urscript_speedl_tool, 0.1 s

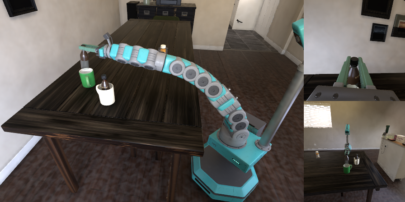R -365 324 944, -96 -5 28, 28 1 96, 23. Camera 1324, 1 58 81, 100 -1 0

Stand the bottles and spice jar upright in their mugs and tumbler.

speedl(in_tool([-0.094, 0.001, 0.013, 0.00, -0.14, -0.04]), a=5)
rq_move(217)
